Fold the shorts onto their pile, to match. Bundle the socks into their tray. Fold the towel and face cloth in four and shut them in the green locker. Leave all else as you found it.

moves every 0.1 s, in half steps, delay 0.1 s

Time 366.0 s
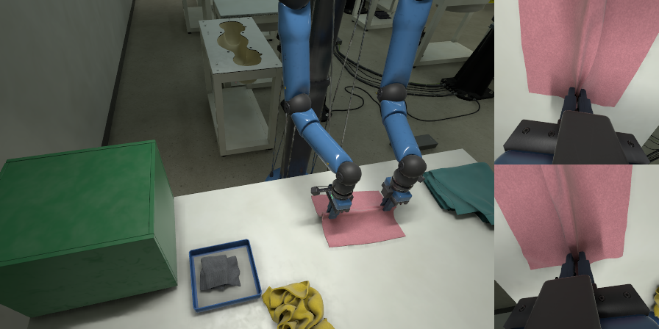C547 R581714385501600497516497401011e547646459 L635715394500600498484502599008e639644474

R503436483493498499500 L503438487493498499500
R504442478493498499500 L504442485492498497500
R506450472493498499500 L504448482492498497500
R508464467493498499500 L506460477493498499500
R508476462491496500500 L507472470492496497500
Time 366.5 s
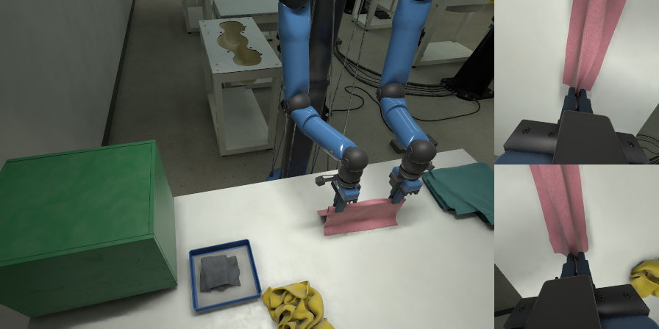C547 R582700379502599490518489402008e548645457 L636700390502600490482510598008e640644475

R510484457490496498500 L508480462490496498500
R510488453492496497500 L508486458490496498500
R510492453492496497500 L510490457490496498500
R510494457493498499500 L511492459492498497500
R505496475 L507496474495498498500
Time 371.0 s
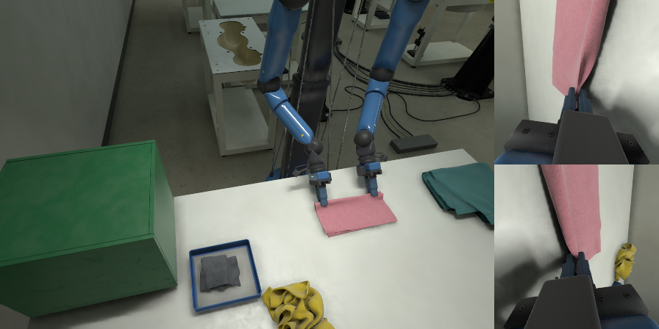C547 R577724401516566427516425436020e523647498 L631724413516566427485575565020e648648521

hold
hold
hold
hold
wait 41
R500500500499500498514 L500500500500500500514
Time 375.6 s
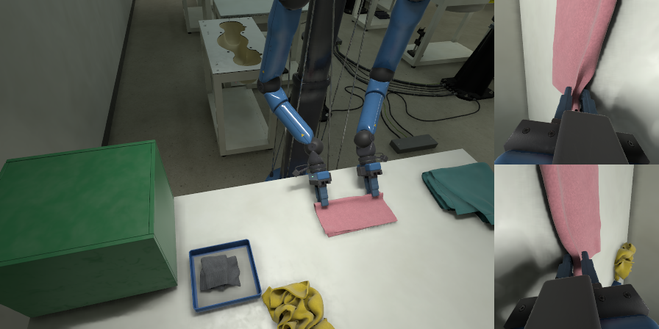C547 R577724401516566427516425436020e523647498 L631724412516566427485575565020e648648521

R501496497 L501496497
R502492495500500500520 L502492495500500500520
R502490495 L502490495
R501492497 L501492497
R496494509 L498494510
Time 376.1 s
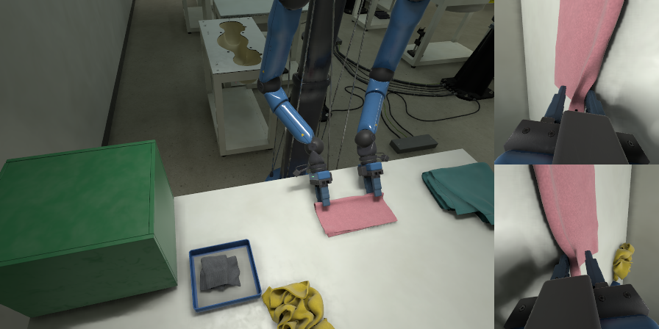C547 R578723400517566427515425436040e523647498 L631723412516566427485575565040e647648521

R494494523 L493494526
R491494545 L489494546
R487494555 L487494555
R490496538 L492496538
hold
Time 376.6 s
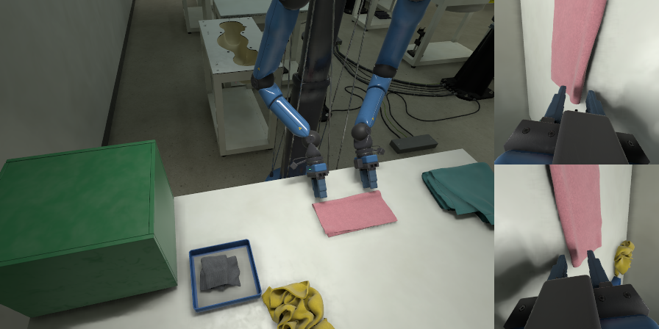C547 R575721410517566426515425436040e515645502 L629721422516566427485575564040e653646527

hold
hold
hold
hold
R501500502 L498500501
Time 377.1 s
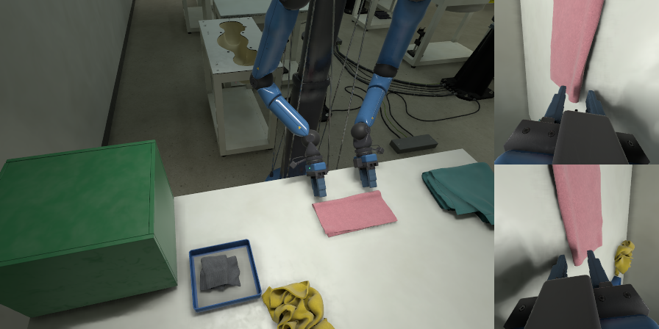C547 R575721409517566427515425436040e516645502 L629721422516566427485575565040e653646527

hold
hold
hold
R490476503507502501520 L496476502509492509530
R479452506513502504500 L493452504516482519500
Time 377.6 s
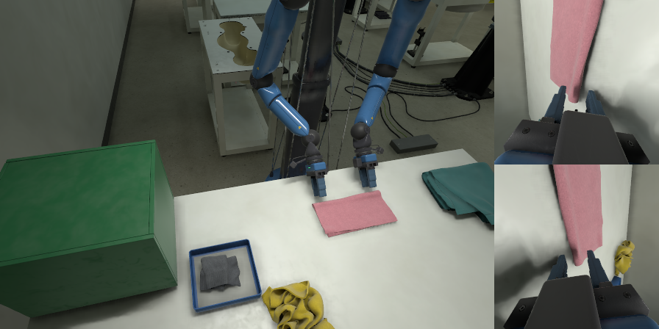C547 R575719410516567428515426434040e515644504 L628719422516569429482573566040e653646528

R475444508515500504500 L491446504518480522500
R476448505517500503500 L488452504520482521500
R477456503514504497500 L487464502519480520500
R476462496510510493500 L487476500516478519500
R472466494506516490500 L488486499513474516500
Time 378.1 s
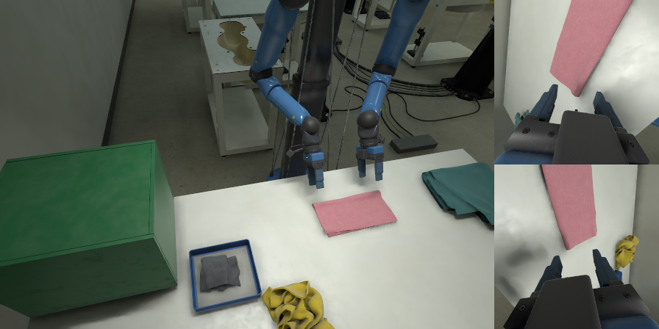C547 R568706411515576437512436424060e516642512 L625708423513582445455554571070e651647526

R471466492504518487500 L489490496509470513500
R471464492503520483500 L487492497507468514500
R470462493503522483500 L487490497507470514500
R467464492504524482500 L487492497509470513500
R467464487504524480500 L487492493509468513500
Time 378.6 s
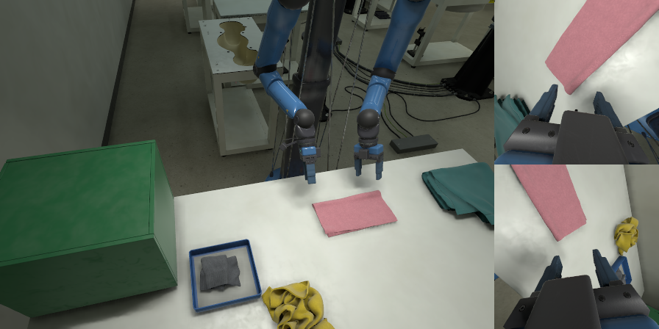C547 R558695409514577438483440422060e521640519 L622705422516589458427540556070e648648519

R467466487504524480500 L487494491508470512500
R466468486504524482500 L484496490508470512500
R466472486504524482500 L484496490509468513500
R467474483504524480500 L484494490509468513500
R469476482504522480500 L483494488509470513500
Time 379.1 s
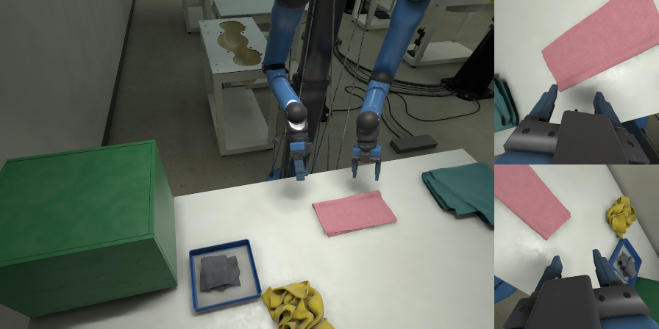C547 R549687404514577437455449427060e531641521 L617704419516594470409526533070e643649510

R471478483504522482500 L482496487507470514500
R473482482504520485500 L481496485507470514500
R474486479504520485500 L481498485509470513500
R476490479504520485500 L479498484509470513500
R479492479504518487500 L478498482509470513500
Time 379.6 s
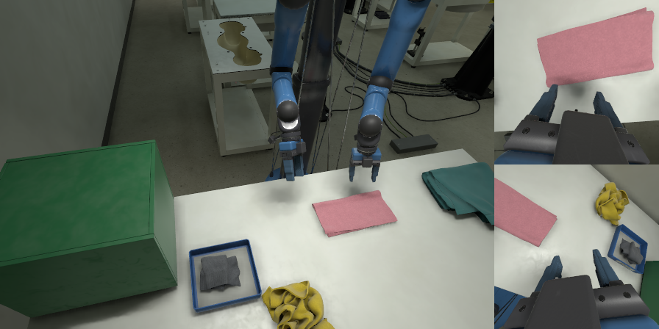C547 R543683400514577437436459435060e538643516 L612703415511597480401513509070e639649500

R481492480503516487500 L478496482507468514500
R481496480503514487500 L477498480506468513500
R481496480503514487500 L477500480508470512500
R485498483502514490500 L479498479508472512500
R492500488502508495500 L487498487504482509500
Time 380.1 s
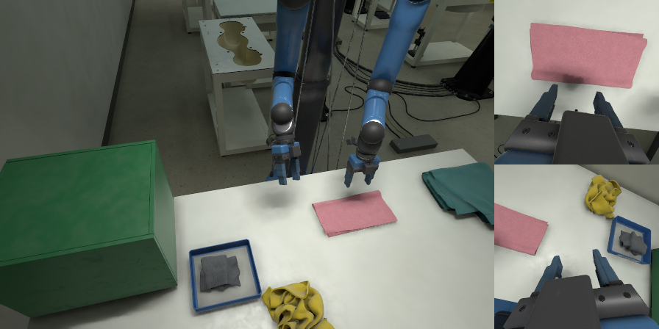C547 R537682394514577437423469444060e540645510 L606703409503599490402501479070e635648490

hold
hold
R499498503
hold
L501502497
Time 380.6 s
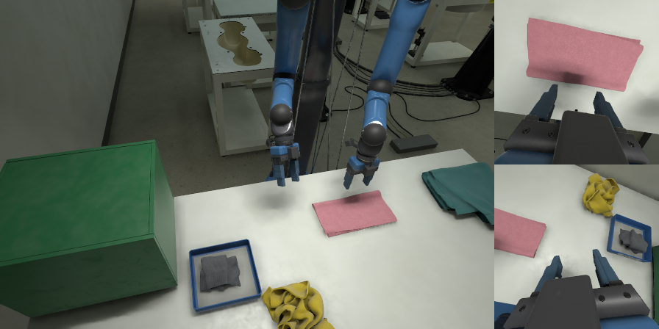C547 R537682394514577438423469444060e540645509 L605703409502600490403500478070e634648489

L501516479503500501500
L502530463507500501500
L502542454508500503500
L504552455508500503500
L504558464508502503500
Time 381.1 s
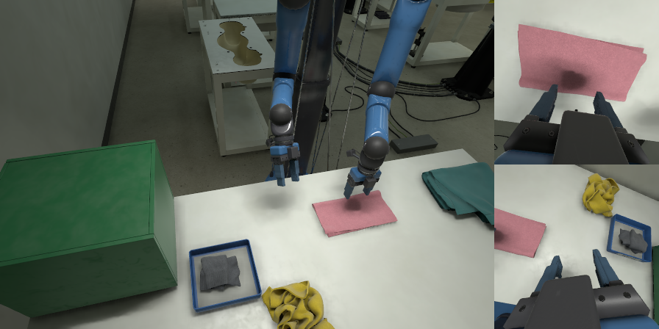C547 R537682393514577438423469444060e540645509 L606714399501600497402500478070e632644477

L502560477507502501500
L503558487504500500500
L502548495
L501528497
hold
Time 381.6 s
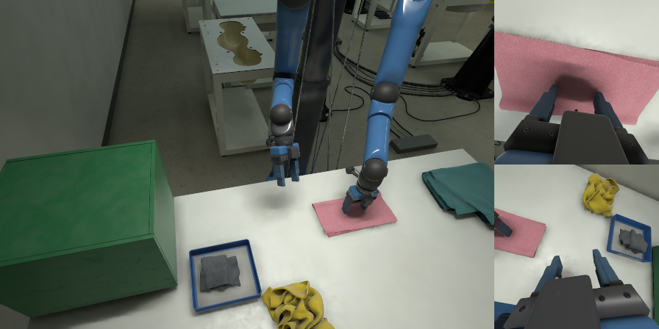C547 R537682394514577438423469444060e540645509 L607726396500600501402500478070e629640468

hold
hold
hold
L498502501
L500504500
L500502500
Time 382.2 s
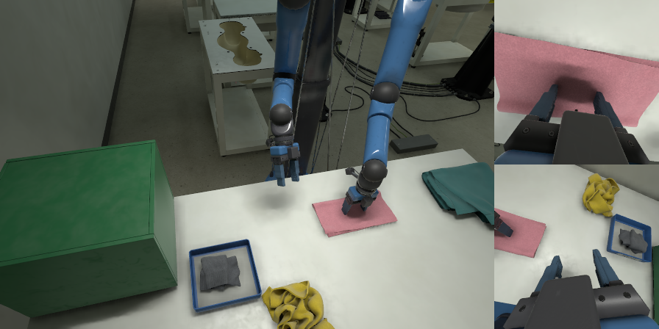C547 R537682394514577438423469444060e540645509 L607727396500600500402500478070e629640468

L500502500
L501504502
hold
L500504500
hold
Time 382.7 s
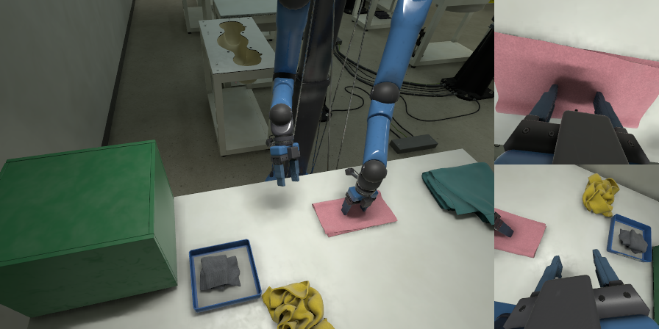C547 R537682394514577438423469444060e540645509 L607727396500600500402500478070e629640467

hold
L501502502500500500493
L500504500
hold
L501504502500500500504
L501506502
hold
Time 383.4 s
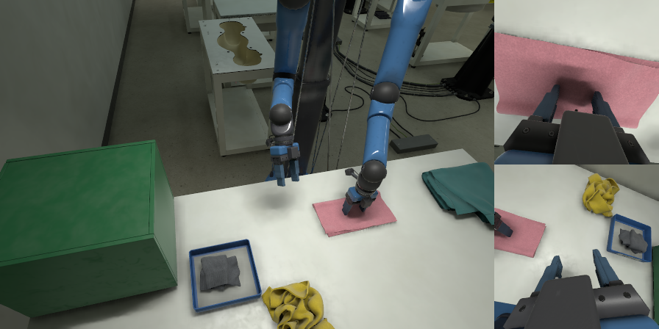C547 R537682394514577438423469444060e540645509 L607728396500600500402500478063e629640467

L501504502500500500494
hold
L501506502500500500493
L501506502500500500504
L501506502
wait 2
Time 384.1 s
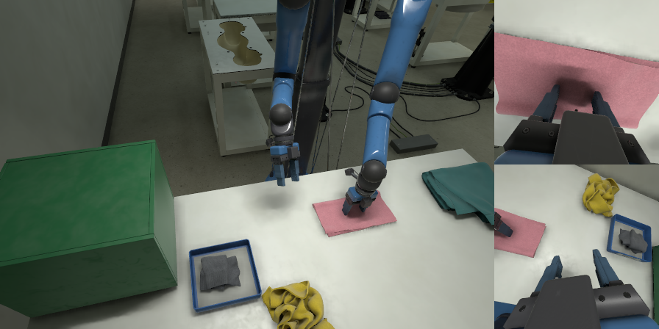C547 R537682394514577438423469444060e540645509 L607728396500600499402500478058e629640468

L501508502
L501506502502500499493
L501506502
hold
hold
hold
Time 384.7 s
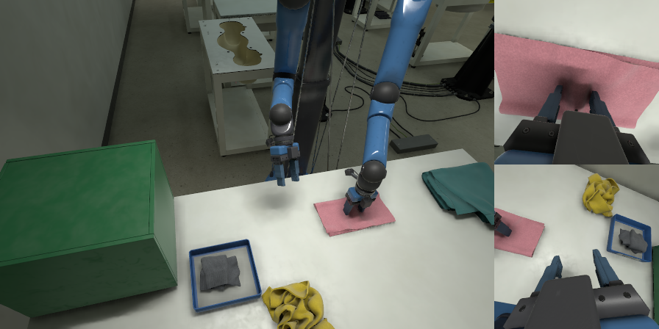C547 R537682394514577438423469444060e540645509 L607728396500600500402500478051e629640467

hold
L501506502500500500493
hold
hold
hold
L501506502500500500493
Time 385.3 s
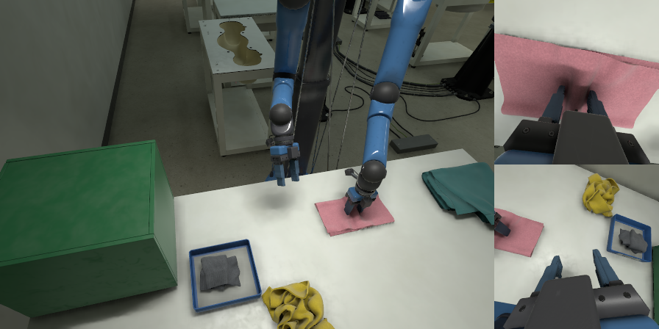C547 R537682394514577438423469444060e540645509 L607728396500600500402500478045e629640467

hold
hold
hold
L501506502502500499493
hold
hold
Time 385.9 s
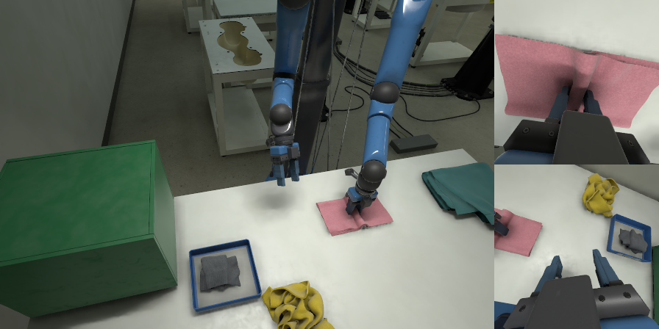C547 R537682394514577438423469444060e540645509 L607728396500600500402500478032e629640467

hold
L501506502500500500494
hold
L501506502500500500492
hold
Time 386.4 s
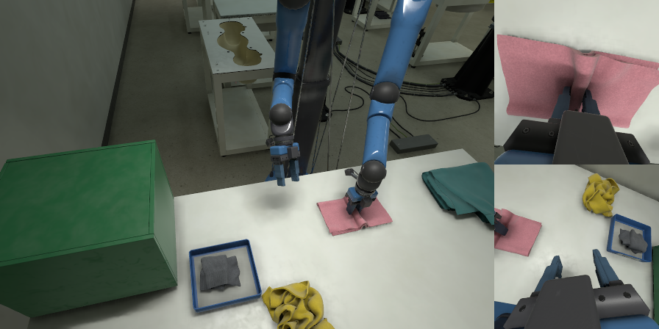C547 R537682394514577438423469444060e540645509 L606728396500600500402500478020e629640467

L501506502500500500492
hold
L502506504500500500491
hold
L504506503502500499493
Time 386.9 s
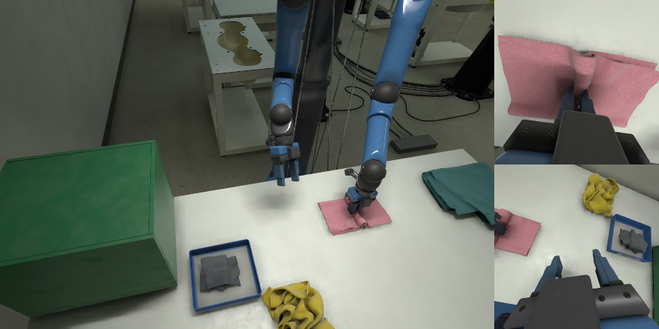C547 R537682394514577438423469444060e540645509 L606728396500600499402500478015e629640468

L504508503502500499493
L502508504502500499493
L502506504
hold
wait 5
L504490503500500500500
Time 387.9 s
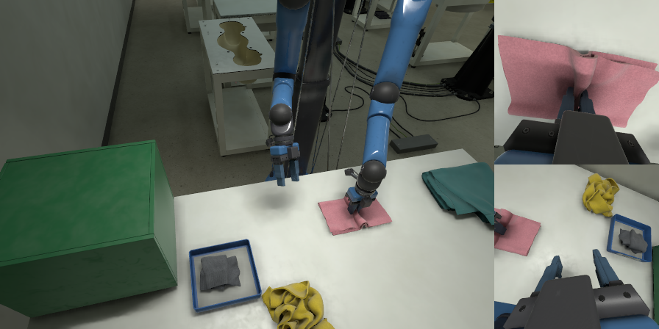C547 R537682394514577438423469444060e540645509 L606728396500600500402500478014e629640467

L504472503
L502460504499500498495
L501452502497500499495
L503446501497500499495
L504442500495500498500
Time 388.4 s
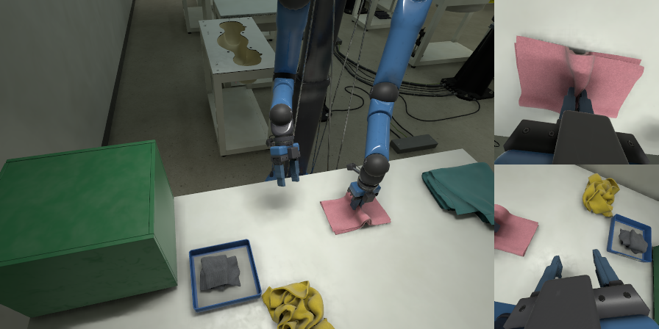C547 R537682394514577438423469444060e540645509 L607716397500600498402500478009e631643473

L504440500492500497500
L506440499490500498500
L509440500490500498500
L509442500492500497500
L510446502492500497500
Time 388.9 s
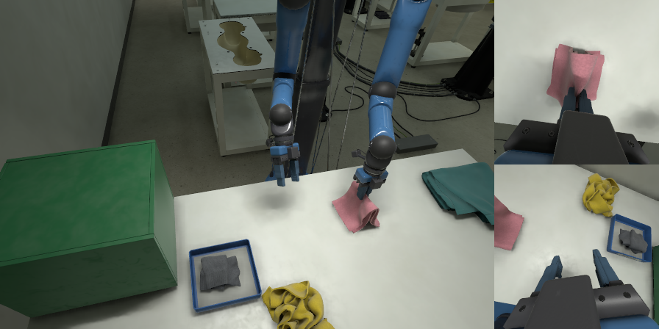C547 R537682394514577438423469444060e540645509 L609699397503599489402500478009e632645479

L510452502492500497500
L509458500492500497500
L509464500493500499500
L504478500
L503492501
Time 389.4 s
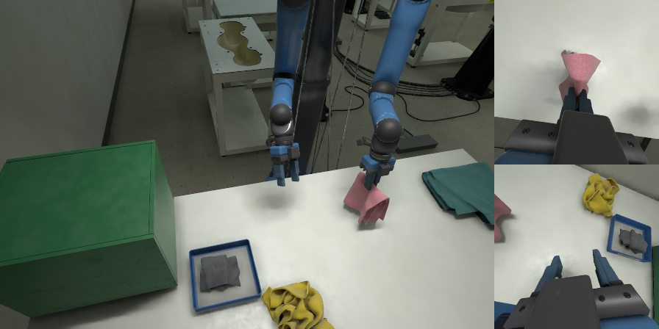C547 R537682394514577438423469444060e540645509 L611689397504598483402500478009e633646482

hold
hold
hold
hold
hold
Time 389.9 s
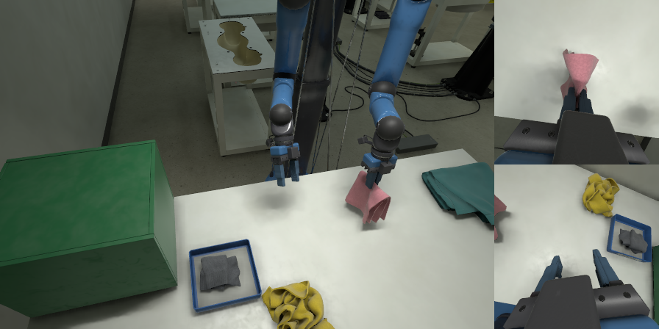C547 R537682394514577438423469444060e540645509 L611689397504598483402500478009e634646482

hold
hold
hold
hold
hold
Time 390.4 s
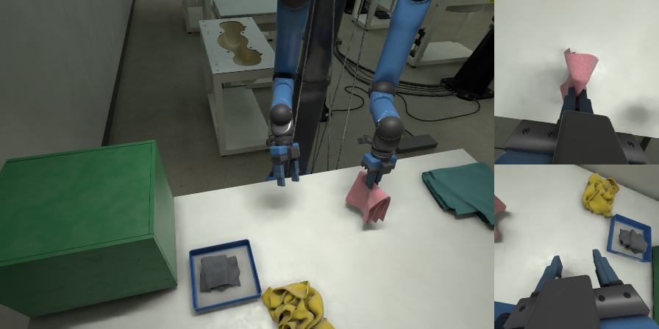C547 R537682394514577438423469444060e540645509 L611689397504598483402500478009e634646482

hold
hold
L521494510500508496500
L543486519499516489500
L553484525499518489500
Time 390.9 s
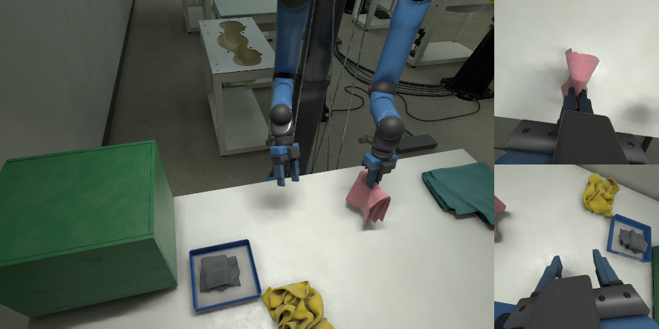C547 R537682393514577438423469444060e540645509 L616687399506598482401503484009e635647484

L555484526499518489500
L558484527498520487500
L561482528497522486500
L564480530499524485500
L570478532498526483500
